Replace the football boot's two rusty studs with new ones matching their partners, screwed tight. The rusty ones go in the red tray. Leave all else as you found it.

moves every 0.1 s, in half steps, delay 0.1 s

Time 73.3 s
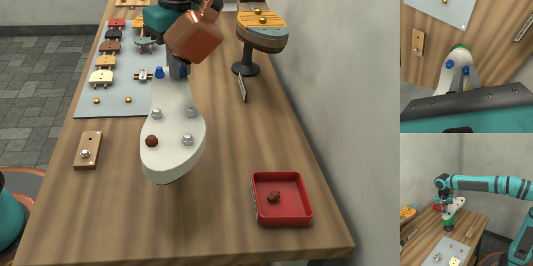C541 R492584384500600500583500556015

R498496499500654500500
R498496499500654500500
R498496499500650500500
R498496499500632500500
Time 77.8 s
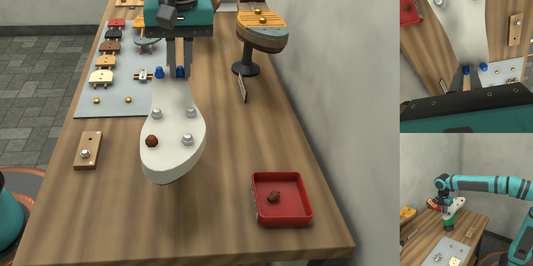C541 R493584384500600500400500493015

R498496499501588498500
R498496499501612498500
R498496499500630500500
R498496499500644500500
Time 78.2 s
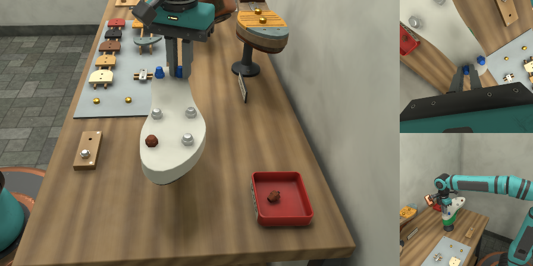C541 R493584384500600500405500533015

R498496499500650500500
R498496499499654497500
R498496499498654499500
R498496499498654499500
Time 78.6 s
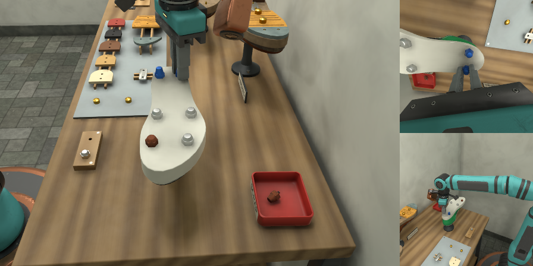C541 R493584384500600500467500594015

R498496499500654500500
R497496501501654498500
R497496501500654500500
R497496501500654500500
